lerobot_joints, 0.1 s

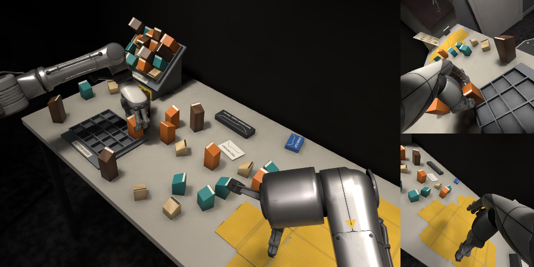R joints 41 96 -21 115 -96 72 -144, 524 -379 264, 0 0 -100, 100 0 0, 104, tips 9 -10 133, 25 112 135, 6 113 135, -11 113 131. L joints 63 45 -42 67 104 -88 -66, 718 240 79, -2 -1 -100, 11 99 -1, 32, tips 15 -27 134, 26 -75 135, 7 -75 135, -11 -46 60. Torso joints 652. Base. Camera 97 -459 830, 63 43 -65, 60 -80 5
{"right_j1.pos": 41.0, "right_j2.pos": 95.9, "right_j3.pos": -20.8, "right_j4.pos": 114.7, "right_j5.pos": -95.6, "right_j6.pos": 72.4, "right_j7.pos": -143.7, "right_grip.pos": 100, "right_thumb_x.pos": 8.8, "right_thumb_y.pos": -10.0, "right_thumb_z.pos": 133.1, "right_index_x.pos": 24.9, "right_index_y.pos": 112.3, "right_index_z.pos": 134.9, "right_middle_x.pos": 6.5, "right_middle_y.pos": 112.7, "right_middle_z.pos": 135.3, "right_ring_x.pos": -11.4, "right_ring_y.pos": 113.1, "right_ring_z.pos": 131.3, "left_j1.pos": 63.1, "left_j2.pos": 44.7, "left_j3.pos": -42.2, "left_j4.pos": 67.2, "left_j5.pos": 104.0, "left_j6.pos": -87.5, "left_j7.pos": -66.1, "left_grip.pos": 31, "left_thumb_x.pos": 14.6, "left_thumb_y.pos": -26.6, "left_thumb_z.pos": 133.8, "left_index_x.pos": 25.8, "left_index_y.pos": -74.6, "left_index_z.pos": 135.1, "left_middle_x.pos": 6.6, "left_middle_y.pos": -74.6, "left_middle_z.pos": 134.8, "left_ring_x.pos": -11.2, "left_ring_y.pos": -46.3, "left_ring_z.pos": 60.0, "t1.pos": 651.5, "forward.pos": 0.0, "left.pos": 0.0, "turn_left.pos": 0.0}

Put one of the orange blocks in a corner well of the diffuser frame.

{"right_j1.pos": 41.0, "right_j2.pos": 95.9, "right_j3.pos": -20.8, "right_j4.pos": 114.7, "right_j5.pos": -95.6, "right_j6.pos": 72.4, "right_j7.pos": -143.8, "right_grip.pos": 100, "right_thumb_x.pos": 8.8, "right_thumb_y.pos": -9.9, "right_thumb_z.pos": 133.1, "right_index_x.pos": 24.9, "right_index_y.pos": 112.2, "right_index_z.pos": 134.9, "right_middle_x.pos": 6.5, "right_middle_y.pos": 112.7, "right_middle_z.pos": 135.4, "right_ring_x.pos": -11.4, "right_ring_y.pos": 113.0, "right_ring_z.pos": 131.4, "left_j1.pos": 62.9, "left_j2.pos": 44.5, "left_j3.pos": -42.3, "left_j4.pos": 67.1, "left_j5.pos": 103.7, "left_j6.pos": -87.3, "left_j7.pos": -66.3, "left_grip.pos": 17, "left_thumb_x.pos": 18.0, "left_thumb_y.pos": -60.1, "left_thumb_z.pos": 121.7, "left_index_x.pos": 23.6, "left_index_y.pos": -57.1, "left_index_z.pos": 130.1, "left_middle_x.pos": 5.9, "left_middle_y.pos": -58.0, "left_middle_z.pos": 128.1, "left_ring_x.pos": -11.2, "left_ring_y.pos": -45.8, "left_ring_z.pos": 60.3, "t1.pos": 651.5, "forward.pos": 0.0, "left.pos": 0.0, "turn_left.pos": 0.0}
